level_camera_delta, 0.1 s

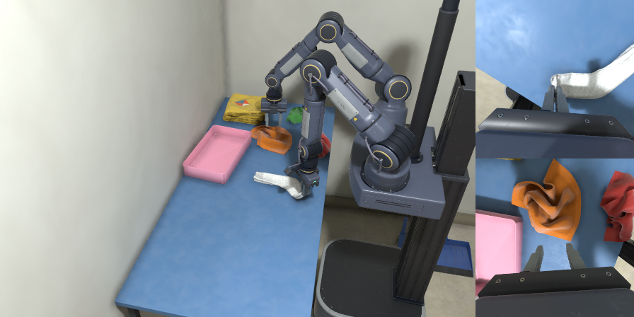R 128 1016 1596, -1 100 0, 99 1 -11, 46. L 225 1106 1236, -3 100 7, -38 -8 92, 3. Base. Camera 1159, -2 60 80, 100 3 0

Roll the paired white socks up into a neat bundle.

R500500500 L490485512493493497498 B500500500
